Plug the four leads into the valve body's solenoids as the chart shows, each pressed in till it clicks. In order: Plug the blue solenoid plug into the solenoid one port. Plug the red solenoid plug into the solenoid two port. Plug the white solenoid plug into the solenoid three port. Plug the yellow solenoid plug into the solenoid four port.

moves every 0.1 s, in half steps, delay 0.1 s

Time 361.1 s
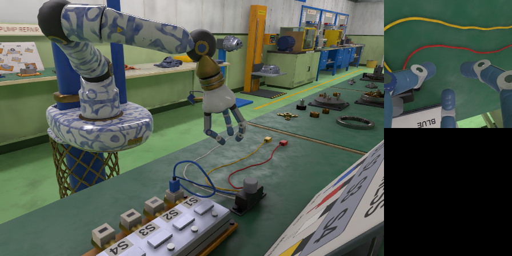C519 R529567418534593513590464525033t500475647i522512647m479512647e428498414

R548516532528520500500
R546518531528522500500
R546518531530522500500
R546520531530520500500
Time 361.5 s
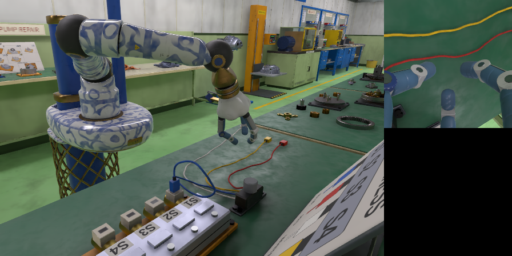C519 R540570426537589528592461502033t500475647i522512647m479512647e436506413

R546522531530520502500
R546524531530522502500e536524505
R544524529528522500500e534516507
R540522527524518500500e527512508
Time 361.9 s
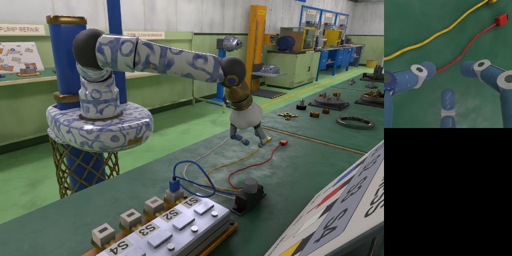C519 R549575432540583539592464482033t500475647i522512647m479512647e443512413

R532518522520516499500e524512506
R521512516514510501500
R509506509508506501500
R504504502
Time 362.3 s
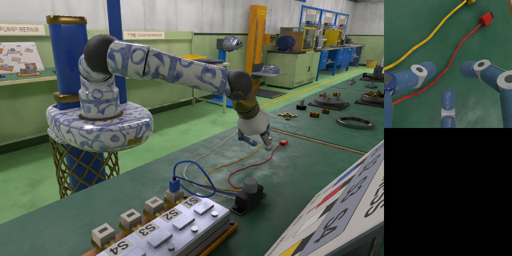C519 R555578437544577546589468468033t500475647i522512647m479512647e448515414

hold
hold
hold
B500503500
B500510500
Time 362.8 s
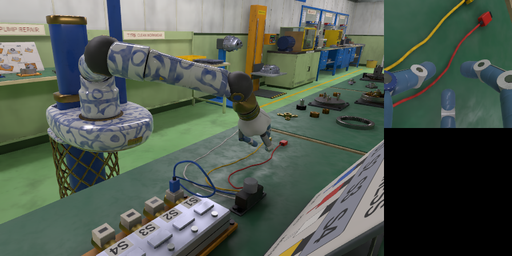C519 R556578437544577546589468467033t500475647i522512647m479512647e449515414

B499521500
B498532500
B498539500
B498543500
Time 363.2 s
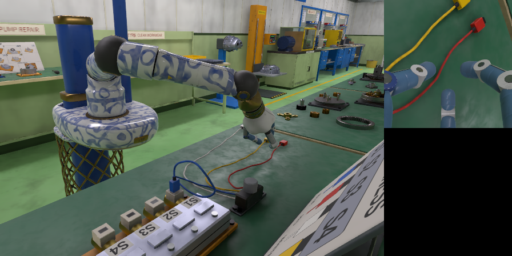C519 R561578443544577546589468467033t500475647i522512647m479512647e454515421

B497544499
B497539499
B498533500
B499523500
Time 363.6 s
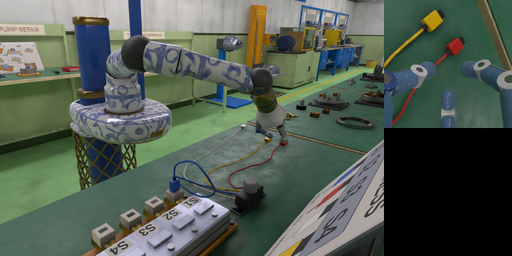C519 R575578458544577546589468467033t500475647i522512647m479512647e469515436

B500512500
hold
hold
hold
